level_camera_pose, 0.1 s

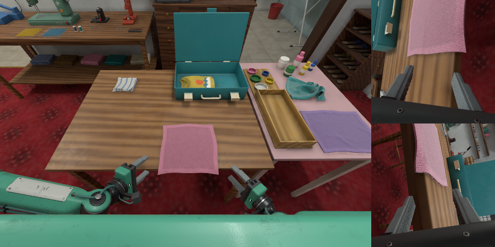R 189 619 232, -53 17 83, 1 -98 21, 59. L -159 591 253, 44 46 77, -6 87 -49, 61. Base. Head 0 52. Camera 634, 0 79 62, 100 0 0
R547655308447517583501402521059 L460648313544546577494587451061 B500500500 E500500

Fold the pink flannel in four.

R546656308 L460650311547535581496592462061
